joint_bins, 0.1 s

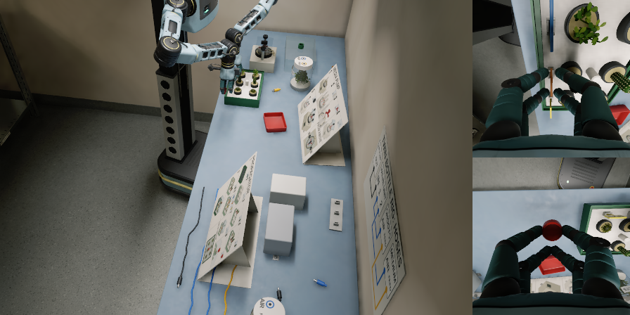R joints 78 73 -104 135 69 -75 -40, 321 -239 180, 0 0 -100, -25 97 1, 24, tips 19 -18 130, 19 22 131, -19 5 130, -19 -6 130. L joints 74 15 -120 118 52 -63 -49, 250 -11 88, 4 -13 -99, 97 26 1, 8, tips 19 13 131, 19 -11 131, -19 -11 131, -19 12 131. Torso joints 880. Base. Camera 990 -1766 1425, -26 65 -71, 92 39 2

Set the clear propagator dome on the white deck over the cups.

128 128 128 128 128 128 128 21 128 128 128 128 128 128 128 128 128 128 128 128 128 128 128 128 128 128 128 22 128 128 128 128 128 128 128 127 128 128 128 128 128 128 128 128
